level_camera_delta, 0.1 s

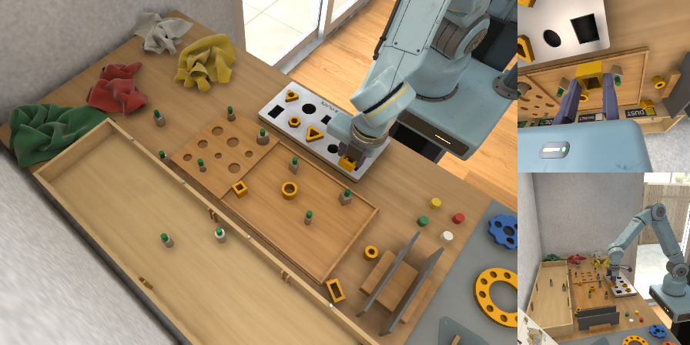R 189 633 389, 1 100 -1, 76 -2 -65, 33. Base. Camera 737, -3 87 50, 100 3 0

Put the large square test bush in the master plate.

R520510526500501500468 B500500500
